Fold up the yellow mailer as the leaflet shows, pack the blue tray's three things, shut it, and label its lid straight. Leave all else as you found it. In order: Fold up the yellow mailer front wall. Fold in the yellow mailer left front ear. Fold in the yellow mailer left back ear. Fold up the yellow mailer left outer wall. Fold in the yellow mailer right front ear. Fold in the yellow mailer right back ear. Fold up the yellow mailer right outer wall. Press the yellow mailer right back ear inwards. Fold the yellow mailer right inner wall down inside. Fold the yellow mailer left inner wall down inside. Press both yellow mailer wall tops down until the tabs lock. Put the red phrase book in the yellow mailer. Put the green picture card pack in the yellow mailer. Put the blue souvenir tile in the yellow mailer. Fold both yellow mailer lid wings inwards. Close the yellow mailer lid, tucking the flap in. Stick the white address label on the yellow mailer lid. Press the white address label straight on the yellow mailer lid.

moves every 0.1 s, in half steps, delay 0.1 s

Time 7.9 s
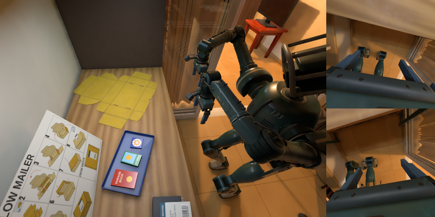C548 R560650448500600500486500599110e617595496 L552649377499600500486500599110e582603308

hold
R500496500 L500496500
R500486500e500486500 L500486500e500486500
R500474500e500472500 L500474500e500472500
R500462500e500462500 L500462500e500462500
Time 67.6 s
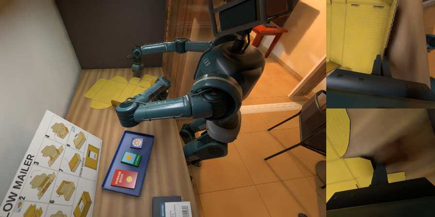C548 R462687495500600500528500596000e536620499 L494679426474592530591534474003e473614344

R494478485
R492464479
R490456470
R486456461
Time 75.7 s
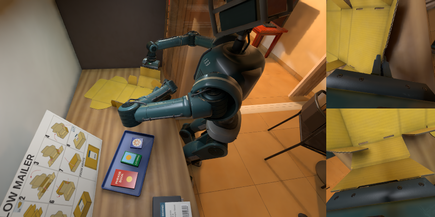C548 R485674482496599484404500527000e556615518 L495680425461585534584548476003e474618346

R483486443472500509500
R485492449478500507500
R484496455484500505500
R487498465
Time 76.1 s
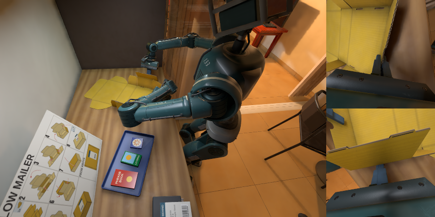C548 R482672470491594466404500527000e556618517 L495680425461585534584548476003e474618346

R491500474
R494502485e492496496
R496502491e494494499
R496502495
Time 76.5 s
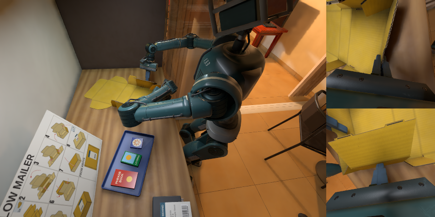C548 R480671466490593465404500527000e554618516 L495680425461585534584548476003e474618346

hold
hold
hold
hold
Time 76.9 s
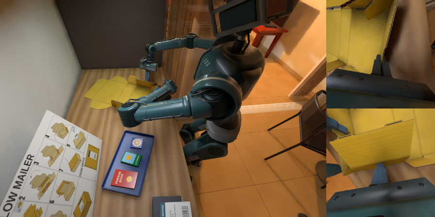C548 R480671465490593465404500527000e554618516 L495680425461585534584548476003e474618346

R505502534499506498500
R510500564500514497500
R510500567502524493500
R503500555504532492500
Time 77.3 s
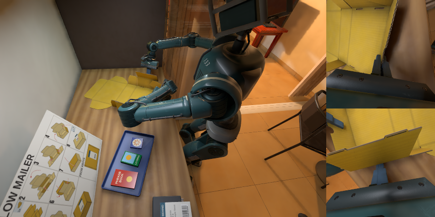C548 R482671474489593466406501534000e557617518 L495680425461585534584548476003e474618346

R493498548506534491500
R483494545504536489500 L499526498496500491500
R471494539504536489500 L496526498491500482500
R464494532506536491500 L494526499487500470500
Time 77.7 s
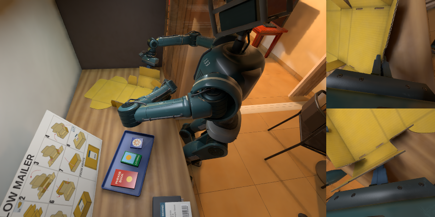C548 R480670484487595472419506558000e560616520 L495680425462586534585547476003e474618346

R461494529506536491500 L493526500488500464500
R460494527504534492500 L493526500488500464500
R459492525504534492500e465484483 L494524499488500464500
R458492524506536491500 L494524499489500466500
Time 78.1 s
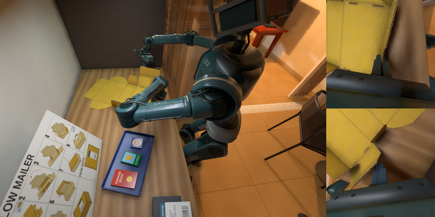C548 R472668490487597479437508577000e553614517 L493680426482594527593526473003e473614343

R458492524506536491500 L494524499488500467500
R458492521506534491500 L496524501490500470500e501504504
R458492514506534491500 L499524498493500480500e501504504
R457492502504536492540 Le501506504
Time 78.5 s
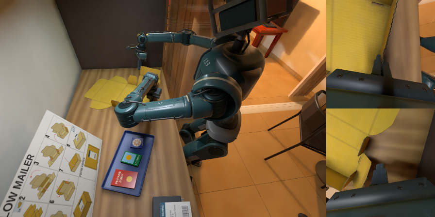C548 R463666494489598487461508592000e545611511 L491679426502598522596504473003e473613342

R459494488504536492540
R461494477506534491540 L503524498
R465494469506534491534
R467496465506536491500
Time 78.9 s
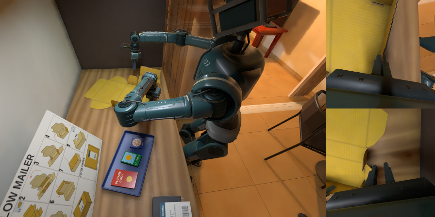C548 R454664491493599493487506599024e534608502 L491679426503598521596503473003e473612342

R470500463506536491500
R478502459504534492500
R488508460505534494500
R495512464505530494500
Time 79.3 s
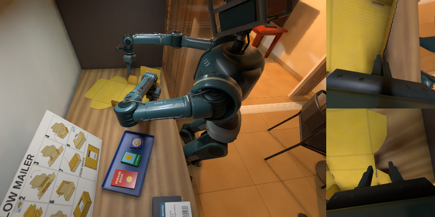C548 R449663482497600498515502599044e526606490 L491679426503598521596503473003e473612343

R499510476502520493500
R498506491500508497500
R498502497
hold
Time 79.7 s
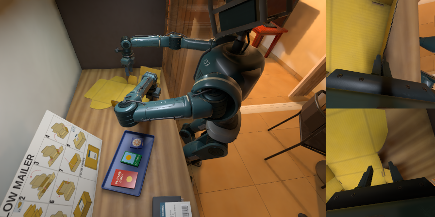C548 R449664478500600500527500596044e523607485 L491679426503598521596503473003e473612342

R498502501
hold
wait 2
R498532507
R497560510
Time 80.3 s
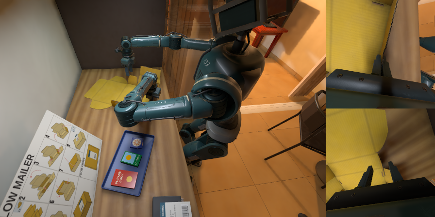C548 R449664478500600500527500596044e523607486 L491679426503598521596503473003e473612342

R498572507
R497566502500500500493
R496540491
R494514482500500500493
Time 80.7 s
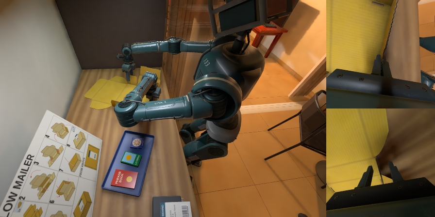C548 R449678479500600500527500596041e523613482 L491679426503598521596503473003e473612342

R494502485500500500493
R496502495500500500493
R498502501500500500494
R498502501500500500493
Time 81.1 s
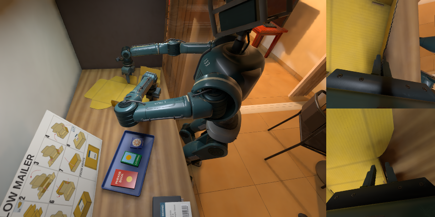C548 R448680476500600500527500596027e522614479 L491679426503598521596503473003e473612342

hold
R498502501500500500493
hold
R498502501500500500495
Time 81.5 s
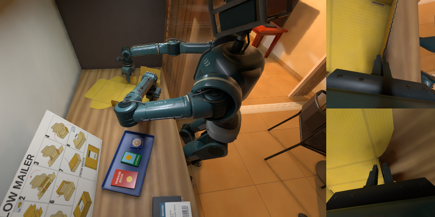C548 R448680476500600500527500596013e522614479 L491679426503598521596503473003e473612342

hold
R500502500499500498497
hold
hold
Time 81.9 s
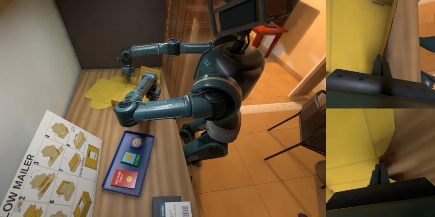C548 R448680476500600500527500596003e522614479 L491679426503598521596503472003e473612342

hold
hold
R500502503502500499504
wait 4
R500498500516500501500e503488508
R502496496531500505500
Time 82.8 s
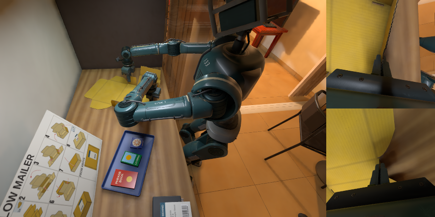C548 R448679476500600501527499596002e522614479 L491679426503598521596503472003e473612343

R505494494536502505500
R505494494533504508500
R509490496523504518500
R513486498513502528500
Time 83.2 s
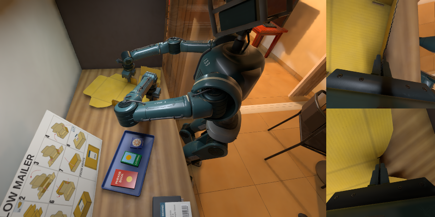C548 R449678474493596527530476592002e522612481 L491680427503598522596503472003e473612343

R519484499509502533500
R519486496508502534500
R525490494505504531500
R533492491501506524500
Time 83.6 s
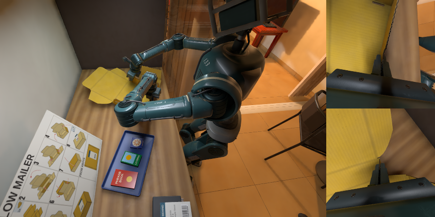C548 R452674474470589534537478590002e529611495 L492680426503598521596503472003e473612342

R544496482493508515500
R554504475485512506500e528504531
R559514469477510502500e531508532
R557522470474508502504 L494520502498496501504
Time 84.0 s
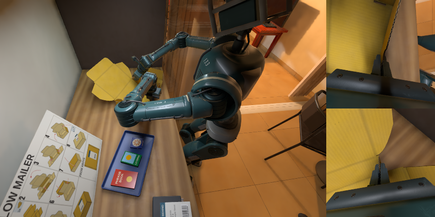C548 R461673472460585534546486588003e536611503 L492680426505598521596501470003e473612342

R553534471472506503500
R545544474474502502500
R529540481479500498504
R513532488
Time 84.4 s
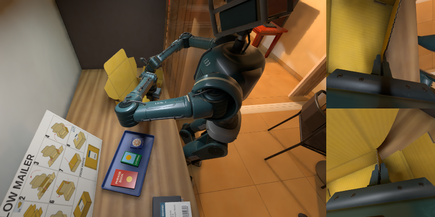C548 R471676469457587525549500587005e543614509 L492680426505598520596501471003e473612343

R504522492489498498500 L493518500500496500500
hold
hold
hold
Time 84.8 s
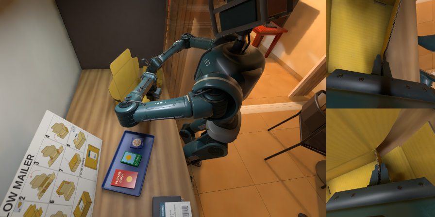C548 R472677468456587523549502587004e545615510 L492680426505598521596501471003e473612343

R504526492490498497500
R508532491486498498500
R507532490486496498500
R504528492489496498500
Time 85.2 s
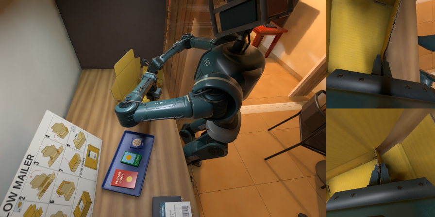C548 R473678468456587520549504587005e546616511 L492680426505598521596501471003e473612343

hold
hold
hold
hold
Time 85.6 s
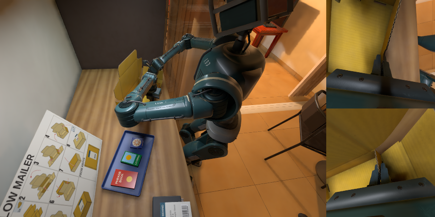C548 R474679467455587519548505587004e547617512 L492680426505598521596501471003e473612343

L493506500498496501517
L493492500498496501532
R498516494493498498504 L494470502
R499516496 L497450500500500500540
L494434492496500501540
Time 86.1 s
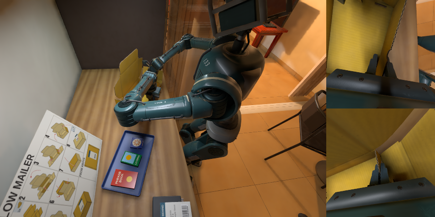C548 R473679467456588518548506587003e548617512 L492677426504598520596501472024e473611342

L485424479490502503540
L469444458487504502540
L452470441487504502540
L443488433487502502540e504474452
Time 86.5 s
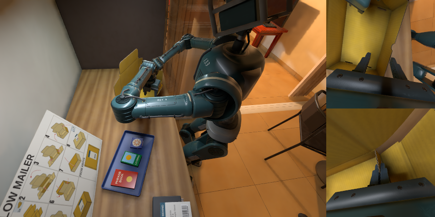C548 R473679467456588518548506587003e547617512 L488663421503599514596501471060e472603339

L441500434487502502535
L450520445484502502500
L460538460487502502500
L467536482491502502500
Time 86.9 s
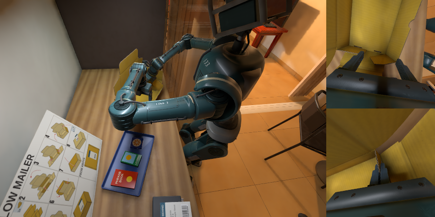C548 R473679467456588518548506587003e547617512 L477663407501600504595500469096e473600330

L470522500
L471512511
L472510513500500500493
R500516497492500499500 L474510512
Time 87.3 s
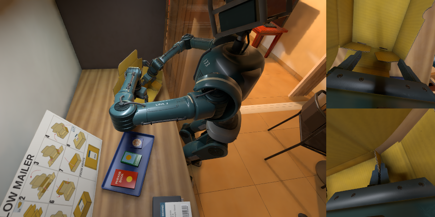C548 R473680467456588519548505588003e547617512 L470668405501600500595499468104e473602331

L478510511501500502485
L483512510
L486514508
L492514506
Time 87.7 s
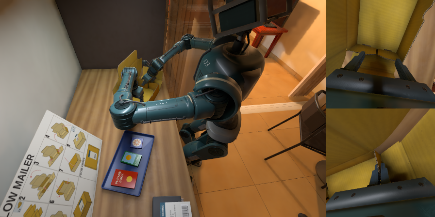C548 R473680467455588519548506588004e547617512 L466670407501600500595499468086e472602334

L495514506
L496514505
hold
hold
R500516497493500498516
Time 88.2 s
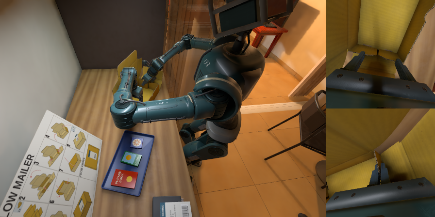C548 R473680467455588519548506588004e547617512 L465670408501600499595499467086e472603334

hold
R498512497
hold
R510480500497498500510
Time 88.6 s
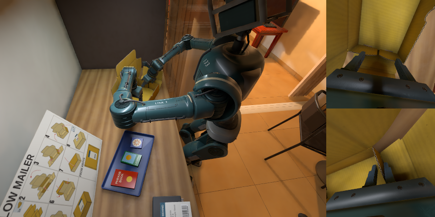C548 R473682467457588517548507587020e547618511 L465670408500600500595500468085e472603334

R531444502e519468523
R536416505496498495500e521450529
R525404507492494486500e515444524
R518402514489492478500e515446521
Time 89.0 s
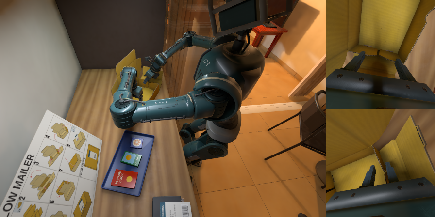C548 R479671467457589515547508588030e551612516 L465670408500600500595500468086e472602334

R520404527488490477500e519448519
R528428549488490477500e536460525
R537460574488490477500e554478530
R542488591488490477500e565488531
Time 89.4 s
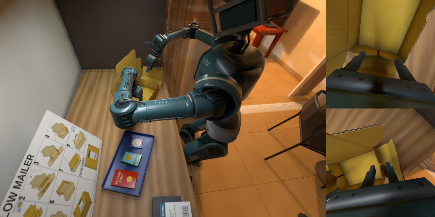C548 R484651473471596504543509590030e556602520 L465670408500600500595500468086e472602334

R544502594489490478500e561494525
R536528575489490478500e541504515
R519564539489492478500
R505570514491494482500
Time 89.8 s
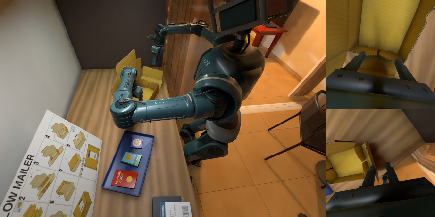C548 R493651492488599494537510592030e568600526 L465670408500600500595500468086e472602334

R500540503496496491500
R498514501
R498504501502500499500
hold
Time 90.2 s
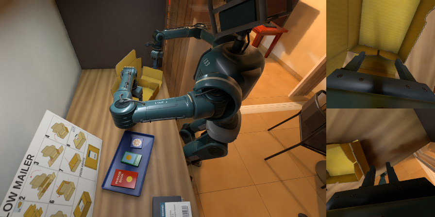C548 R494661494496599489535511593030e567604525 L465670408500600500595500468086e472602334

hold
hold
R487494480498500501508
R475486456497498502520
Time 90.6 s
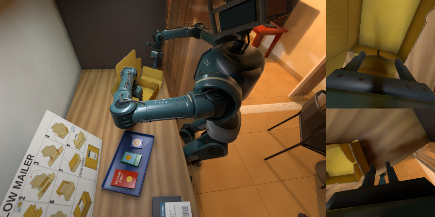C548 R494661494497599490535511593030e567604525 L465670408500600500595500468086e472602334

R475482449496498501500
R479484451493500500523
R482492451492500503500
R480502450492500503511
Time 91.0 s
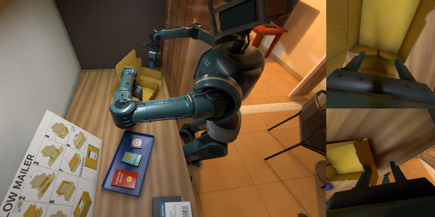C548 R490657484495599487534514593058e560604522 L465670408500600500595500468086e472602334

R478510447491500502500
R478516447491500502500
R480526450492500503500e477512485
R482538456494500502500e479514485
